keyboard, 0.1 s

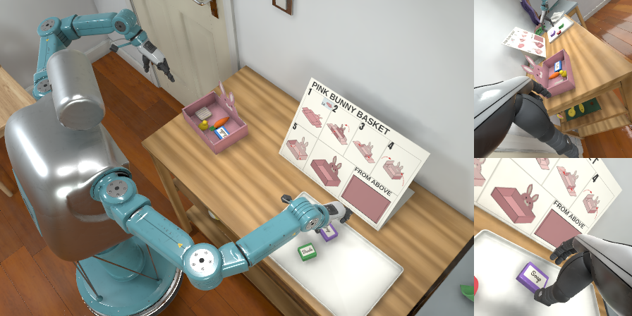R 172 1199 563, 2 100 1, 88 -2 47, 64, tips 15 7 124, 21 86 125, 4 86 125. L -385 1136 1160, -1 100 0, -87 -1 49, 72, tips 15 12 123, 16 -106 123, 7 -44 75. Base. Camera 1268, -7 83 56, 100 8 0

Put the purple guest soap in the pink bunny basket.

R> f11 w1 x8 thumb 0 3 0 index 0 -3 0 middle 0 -3 0 L> x1
